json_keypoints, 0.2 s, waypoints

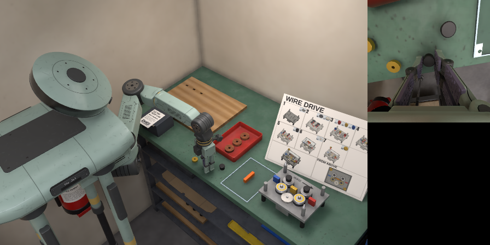R 550 -87 28, 0 0 -100, -14 -99 0, 22. Camera -168 -1031 1335, 42 62 -66, 77 -63 -10
{"arm": {"points": [549.8, -87.3, 147.8, 553.0, -66.5, 27.8, 547.1, -108.5, 27.9]}}

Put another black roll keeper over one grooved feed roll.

{"arm": {"points": [552.4, -95.9, 165.8, 555.0, -79.6, 45.8, 550.4, -112.9, 45.9]}}
